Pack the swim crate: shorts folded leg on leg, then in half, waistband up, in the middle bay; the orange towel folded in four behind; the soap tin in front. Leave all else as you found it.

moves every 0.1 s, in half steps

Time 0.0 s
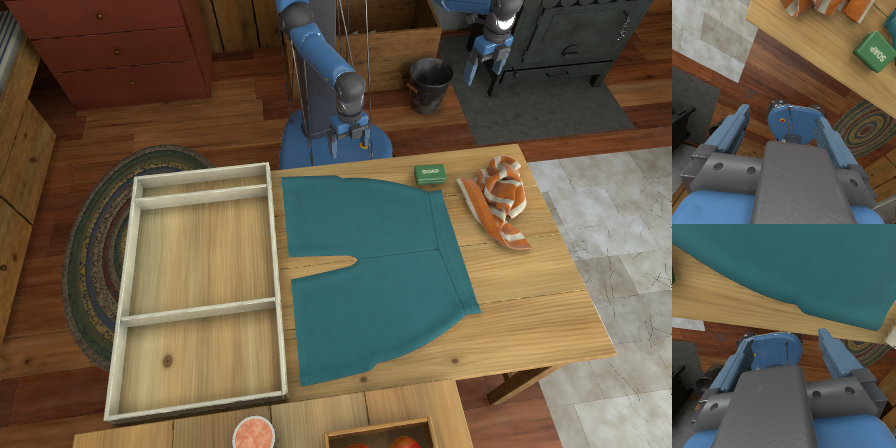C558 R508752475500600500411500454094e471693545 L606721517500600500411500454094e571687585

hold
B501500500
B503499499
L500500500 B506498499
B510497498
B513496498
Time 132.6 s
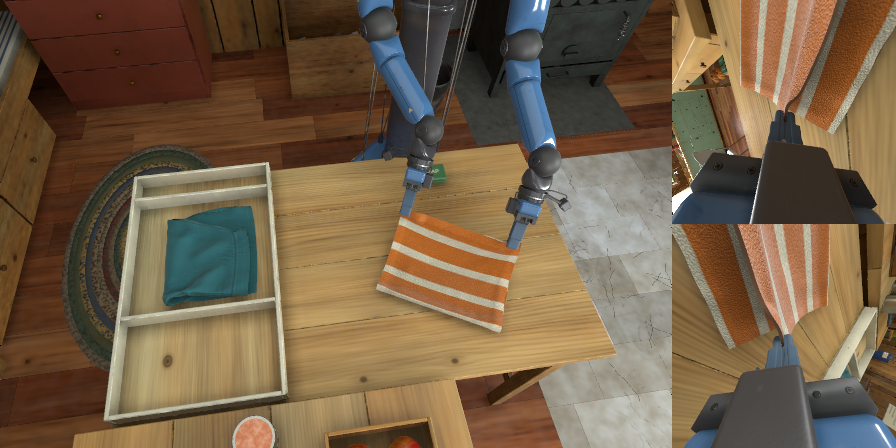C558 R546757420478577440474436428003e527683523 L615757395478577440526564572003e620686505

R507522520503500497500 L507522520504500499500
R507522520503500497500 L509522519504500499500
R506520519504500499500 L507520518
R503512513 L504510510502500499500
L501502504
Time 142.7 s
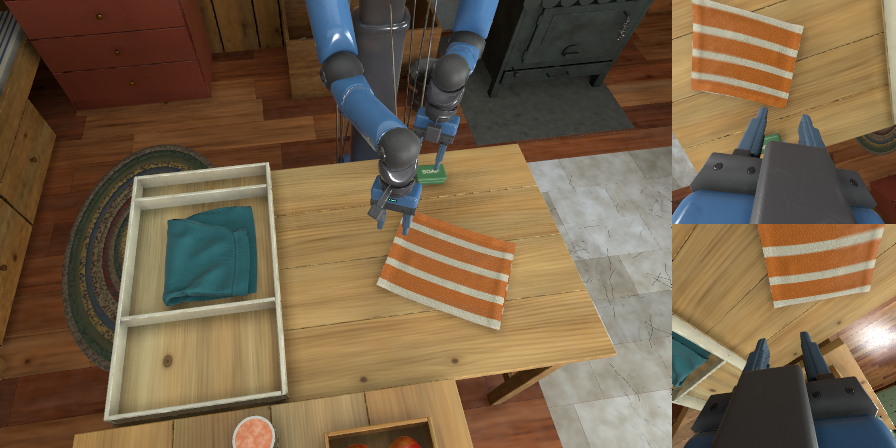C558 R531712382505599488594491466046e503672463 L554712427490596473406499534046e587690512

hold
hold
hold
hold
hold
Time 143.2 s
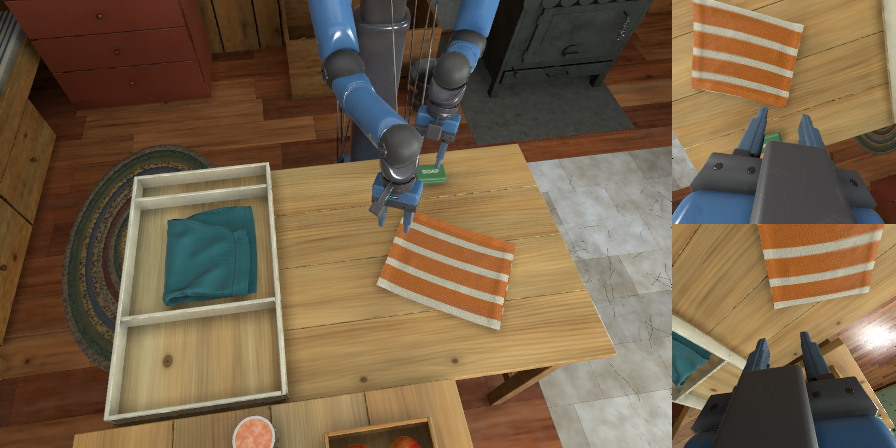C558 R532712383505599487594491466046e503672464 L554712429489596473406499534046e587690512

hold
hold
hold
hold
R500504500 L500504500
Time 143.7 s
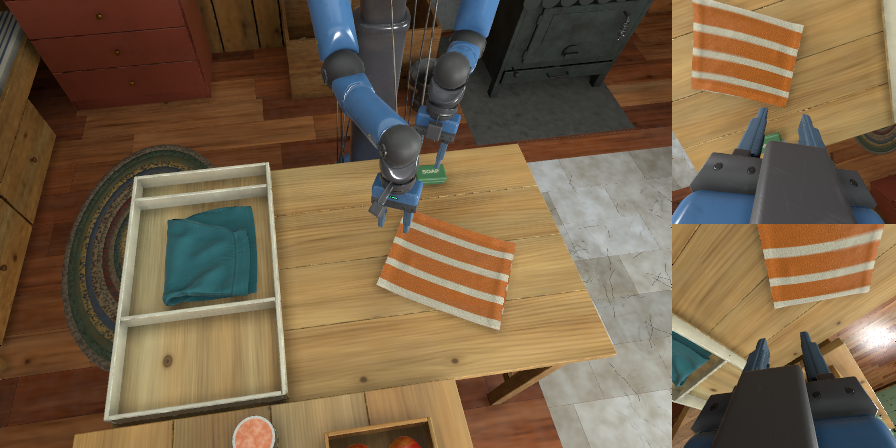C558 R532712383505599487594491466046e503672464 L554712429489596473406499534046e587690512

R499516498e500516500 L499516498e500516500
R499528498e500532500 L499528498e500532500
R500538500e500540500 L500538500e500540500
R500544500e498540501 L500544500e501540502
R501548502e500542503 L501548502e501540504
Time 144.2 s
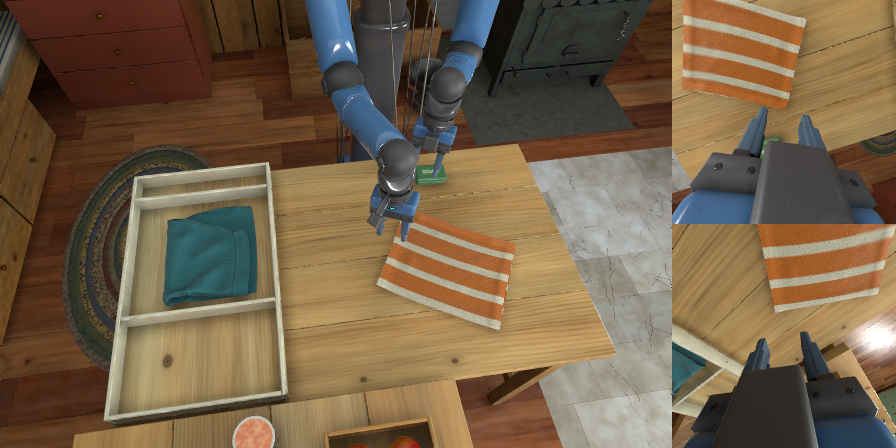C558 R532722383505599487594491466046e503680464 L554722428489596473406499534046e587698512

R501546502e498542501 L501546502e501540504
R500542500e500540500 L500542500e500540500
R500538500e500540500 L498538501e500540500
R500536500e500540500 L498536501e499540498
R500538500e500540500 L500538500e499540498
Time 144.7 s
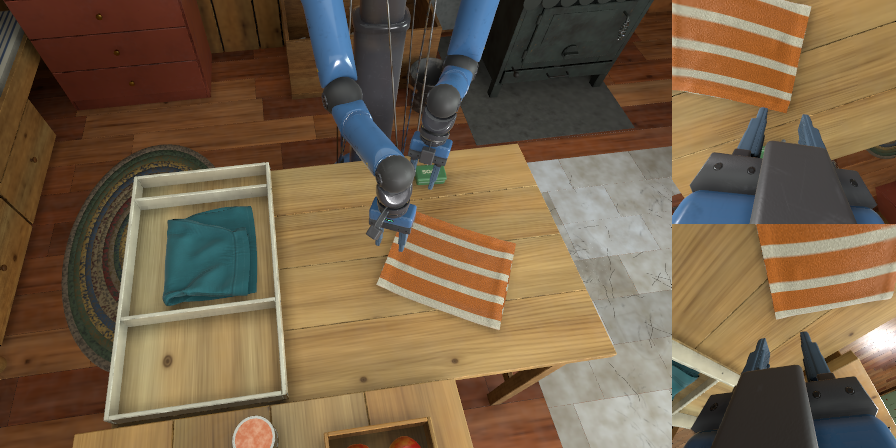C558 R532734383505599487594491466046e503692464 L554734428489596473406499534046e587709513

R500538500e500540500 L500538500e500540500
R500538500e500540500 L500538500e500540500
R500538500e500540500 L500538500e500540500
R500538500e500540500 L500538500e500540500
R500538500e500540500 L500538500e500540500
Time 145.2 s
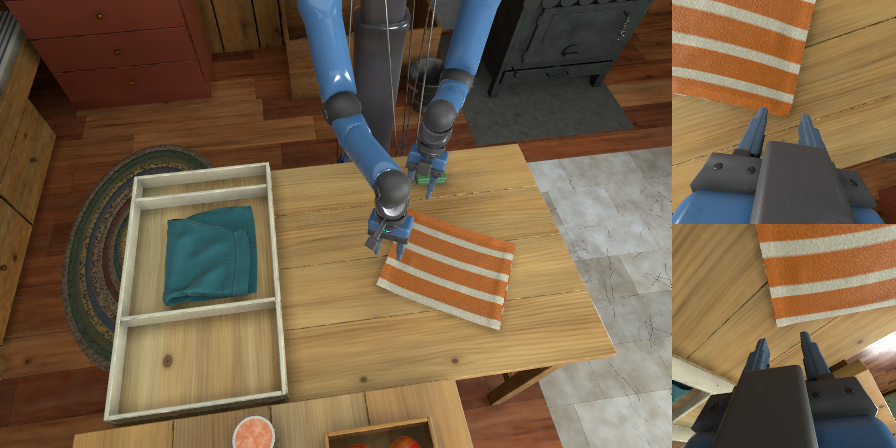C558 R532745383505599487594491466046e503703464 L554745428489596473406499534046e587720512

R500538500e500540500 L500540500e500540500
R500540500e500540500 L500540500e500540500
R498538501e500540500 L501538502e500540500
R498530501e500540500 L501530502e500540497
R500518500e502530499 L500518500e499530496
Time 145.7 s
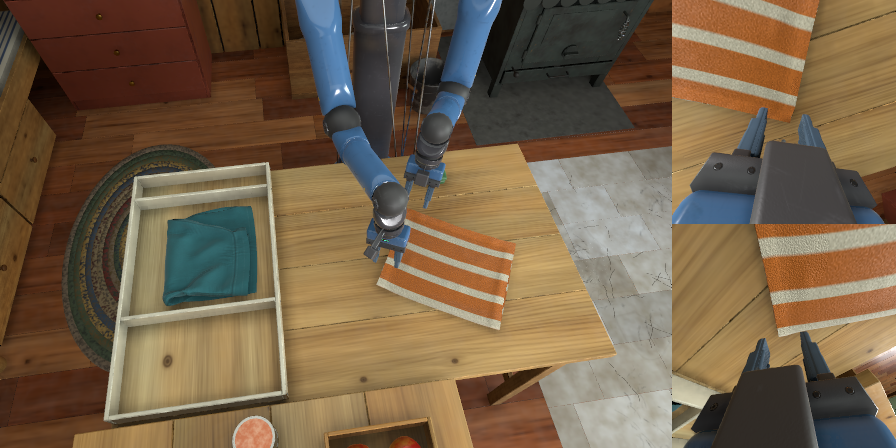C558 R531755383505599487594491466046e503714464 L554755428489596473406499534046e587731512

Le499514496
L498502501
hold
R500502503
hold
